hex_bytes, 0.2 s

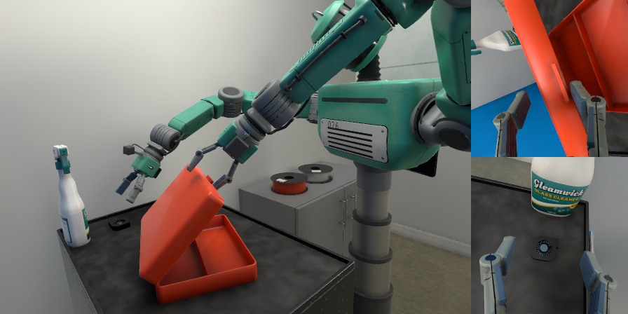R -350 288 809, -55 72 -43, -62 0 78, 85. L -79 178 596, -73 68 11, 69 73 3, 56. Base. Camera 1340, -1 23 97, 100 6 0

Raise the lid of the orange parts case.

7FB80C7FB8008008004527C06988747616797218E5800800800
